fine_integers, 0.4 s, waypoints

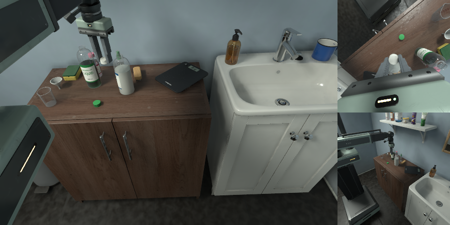R 147 636 206, 0 0 -100, -93 38 0, 31. Camera 389 -64 587, -1 72 -69, 100 -2 -4
14726,63645,20613,-17479,26075,-4,3102

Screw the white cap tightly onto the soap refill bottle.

15820,65318,20597,-17259,26229,-6,2103
